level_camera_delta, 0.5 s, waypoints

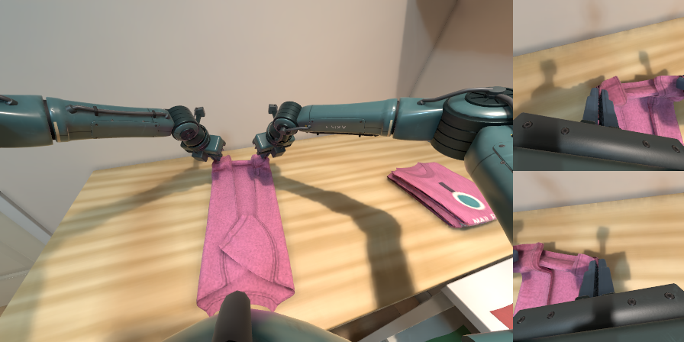R 28 348 526, -23 82 52, 91 -1 42, 3. L -135 349 510, 16 82 55, 96 -1 -26, 4. Base. Camera 1204, 0 63 78, 100 0 0

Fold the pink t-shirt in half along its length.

R500460460500501500497 L500460460499499501497 B499500500
